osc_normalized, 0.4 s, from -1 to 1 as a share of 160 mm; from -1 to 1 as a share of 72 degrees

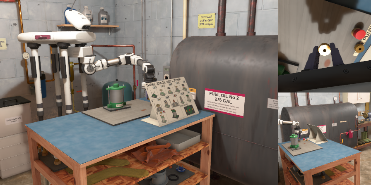R 772 -95 81, 0 0 -100, 99 -14 0, 27. Base. Camera 1122 -1962 542, -22 95 -21, 97 22 -1

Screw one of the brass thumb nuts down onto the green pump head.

[-0.350, -0.073, 0.312, -0.001, 0.002, 0.623, 0.60, 0.000, 0.000, 0.000]
